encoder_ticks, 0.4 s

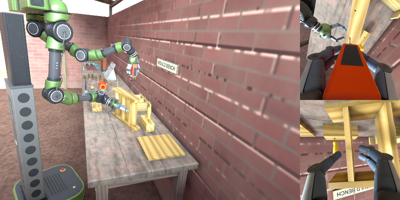R joints -6 -15 99 -67 -57 -28, 539 -285 171, 86 -10 -50, 11 99 0, 41, tips 0 -30 145, 12 29 147, -12 28 147. L joints -49 60 54 -29 -86 -136, 591 -291 453, 0 1 -100, 100 -1 0, 35, tips 0 27 144, 12 -26 146, -12 -26 146. Torso joints 749. Base. Camera -316 -1448 745, 66 69 -31, 74 -67 8
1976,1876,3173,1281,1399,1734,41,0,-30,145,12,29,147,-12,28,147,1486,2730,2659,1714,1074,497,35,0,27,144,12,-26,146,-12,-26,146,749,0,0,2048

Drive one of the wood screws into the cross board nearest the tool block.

1985,1914,3118,1272,1413,1748,42,0,-30,145,12,29,147,-12,29,147,1484,2722,2654,1713,1085,504,20,0,-5,131,12,1,135,-12,2,135,749,0,0,2048
